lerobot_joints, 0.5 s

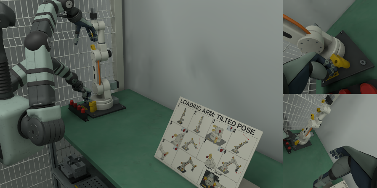R joints 169 -17 33 53 51 -72 -15, 468 14 1362, 0 0 -100, 100 0 0, 81, tips 13 -10 103, 18 89 104, 3 90 105, -11 90 102. L joints 119 -12 -29 77 -23 -6 21, 660 255 929, -1 2 -100, -100 -9 1, 0, tips 12 -42 99, 20 -37 104, 4 -32 99, -9 -35 51. Torso joints 721. Base. Camera -455 -1053 1657, 72 58 -37, 62 -78 -1
{"right_j1.pos": 169.2, "right_j2.pos": -16.8, "right_j3.pos": 33.2, "right_j4.pos": 53.3, "right_j5.pos": 51.0, "right_j6.pos": -71.7, "right_j7.pos": -15.2, "right_grip.pos": 100, "right_thumb_x.pos": 12.5, "right_thumb_y.pos": -10.3, "right_thumb_z.pos": 103.3, "right_index_x.pos": 17.8, "right_index_y.pos": 89.0, "right_index_z.pos": 104.3, "right_middle_x.pos": 3.3, "right_middle_y.pos": 89.6, "right_middle_z.pos": 105.3, "right_ring_x.pos": -10.6, "right_ring_y.pos": 89.9, "right_ring_z.pos": 102.2, "left_j1.pos": 119.2, "left_j2.pos": -11.5, "left_j3.pos": -28.9, "left_j4.pos": 76.6, "left_j5.pos": -23.3, "left_j6.pos": -6.0, "left_j7.pos": 21.0, "left_grip.pos": 0, "left_thumb_x.pos": 12.2, "left_thumb_y.pos": -41.8, "left_thumb_z.pos": 99.4, "left_index_x.pos": 20.4, "left_index_y.pos": -36.7, "left_index_z.pos": 103.6, "left_middle_x.pos": 4.4, "left_middle_y.pos": -31.9, "left_middle_z.pos": 99.1, "left_ring_x.pos": -8.7, "left_ring_y.pos": -34.9, "left_ring_z.pos": 50.7, "t1.pos": 721.0, "forward.pos": 0.0, "left.pos": 0.0, "turn_left.pos": 0.0}

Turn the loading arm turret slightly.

{"right_j1.pos": 169.2, "right_j2.pos": -16.7, "right_j3.pos": 33.2, "right_j4.pos": 53.3, "right_j5.pos": 51.0, "right_j6.pos": -71.6, "right_j7.pos": -15.2, "right_grip.pos": 100, "right_thumb_x.pos": 12.5, "right_thumb_y.pos": -10.3, "right_thumb_z.pos": 103.3, "right_index_x.pos": 17.8, "right_index_y.pos": 89.0, "right_index_z.pos": 104.3, "right_middle_x.pos": 3.3, "right_middle_y.pos": 89.6, "right_middle_z.pos": 105.3, "right_ring_x.pos": -10.6, "right_ring_y.pos": 89.9, "right_ring_z.pos": 102.2, "left_j1.pos": 119.3, "left_j2.pos": -12.5, "left_j3.pos": -28.1, "left_j4.pos": 76.8, "left_j5.pos": -22.7, "left_j6.pos": -5.7, "left_j7.pos": 22.0, "left_grip.pos": 0, "left_thumb_x.pos": 7.0, "left_thumb_y.pos": -36.9, "left_thumb_z.pos": 99.4, "left_index_x.pos": 24.4, "left_index_y.pos": -41.6, "left_index_z.pos": 105.6, "left_middle_x.pos": 2.2, "left_middle_y.pos": -40.6, "left_middle_z.pos": 105.3, "left_ring_x.pos": -8.7, "left_ring_y.pos": -34.9, "left_ring_z.pos": 50.3, "t1.pos": 721.0, "forward.pos": -0.2, "left.pos": 0.0, "turn_left.pos": 0.0}
